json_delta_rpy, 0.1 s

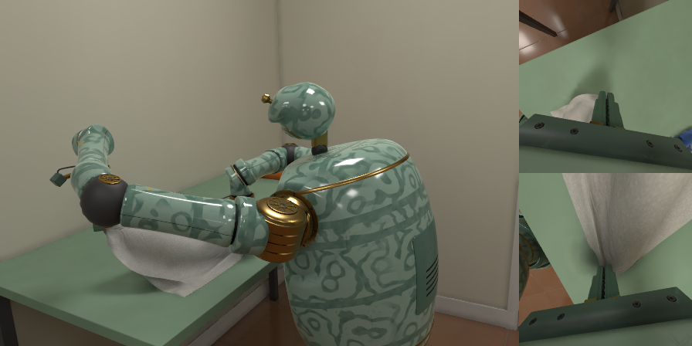R 404 -75 25, 1 -1 -100, 100 -3 1, 2. L 609 258 167, 13 -1 -99, 81 -57 11, 2. Base. Camera -308 953 548, 52 -82 -24, -85 -52 -5

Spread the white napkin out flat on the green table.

{"right": {"grip": 0.01}, "left": {"position": {"x": -4.5, "y": -3.7, "z": 14.0}, "rotation": {"roll": 0.0, "pitch": -0.6, "yaw": 0.0}, "grip": 0.03}}
